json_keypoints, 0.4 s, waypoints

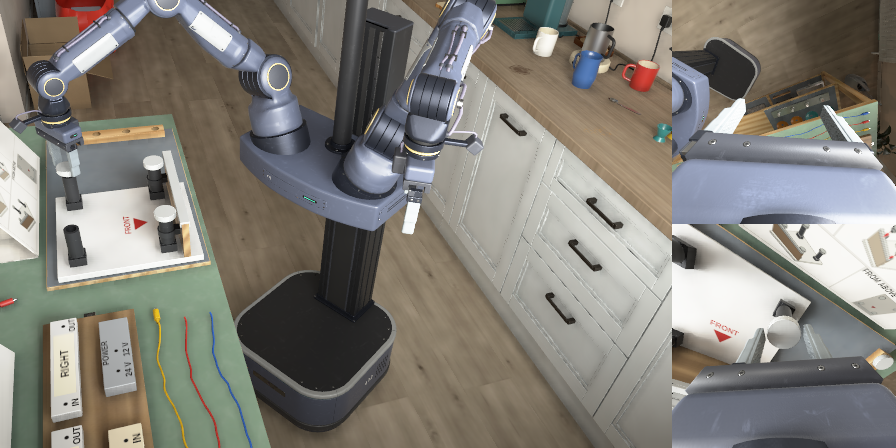R 548 -395 990, 0 0 -100, 3 -100 0, 55. L 355 416 1196, 0 0 -100, 87 50 0, 110. Base. Camera 1200 806 1879, -65 -42 -63, -60 79 9
{"right": {"points": [548.3, -394.7, 1110.3, 546.6, -357.6, 990.2, 549.2, -432.9, 990.5]}, "left": {"points": [355.3, 416.7, 1316.1, 411.8, 448.7, 1196.0, 299.1, 383.9, 1196.1]}, "base": [0.0, 0.0, 0.000]}

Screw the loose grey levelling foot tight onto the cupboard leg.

{"right": {"points": [547.7, -393.7, 1110.9, 517.1, -372.5, 990.8, 578.3, -416.3, 991.1]}, "left": {"points": [355.4, 416.8, 1316.0, 411.9, 448.8, 1196.0, 299.1, 384.0, 1196.0]}}
